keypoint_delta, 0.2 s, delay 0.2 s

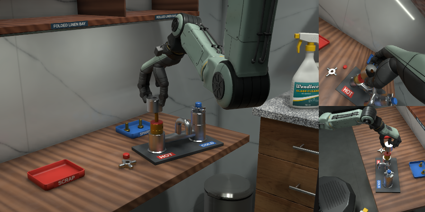R -18 330 1180, 0 100 0, -66 0 76, 44, tips 20 24 149, 31 87 150, 8 86 150, -13 51 67. Camera 517, 0 29 96, 100 1 0

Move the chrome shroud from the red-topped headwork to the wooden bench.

R450531537493500513508501486t502516497i499492498m500493498r500499500
